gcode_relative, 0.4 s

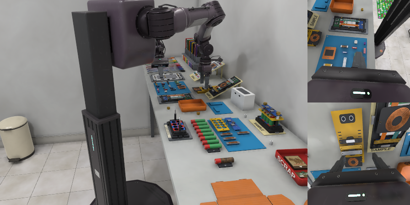R 564 -42 904, -1 0 -100, -55 -83 1, 83. L 424 189 934, -38 -57 -73, -83 56 0, 0. Base. Camera -562 -950 1391, 58 72 -39, 77 -64 -3

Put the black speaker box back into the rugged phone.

T1 G91 G1 X47.2 Y-7.9 Z-8.4
T2 G91 G1 X0.3 Y0.0 Z-0.1
